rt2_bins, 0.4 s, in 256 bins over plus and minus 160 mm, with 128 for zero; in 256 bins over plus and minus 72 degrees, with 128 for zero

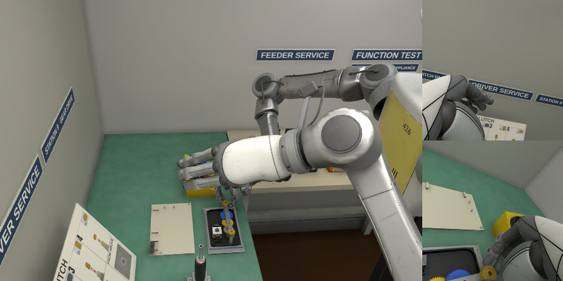R 534 -173 872, 3 -1 -100, 83 -56 3, 16, tips 16 33 134, 26 66 135, 6 66 135, -11 46 60. L 587 266 1394, 34 -66 -67, -90 -43 -3, 104, tips 9 10 133, 25 -112 135, 7 -113 135, -11 -113 131. Camera 600 762 1776, 0 -83 -56, -100 -2 4

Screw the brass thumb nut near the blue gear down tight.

0 128 128 128 128 129 122 207 128 123 128 128 130 128 128 131 129 128 128 128 128 128 128 128 128 128 0 128 128 128 128 128 128 128 128 128 128 128 128
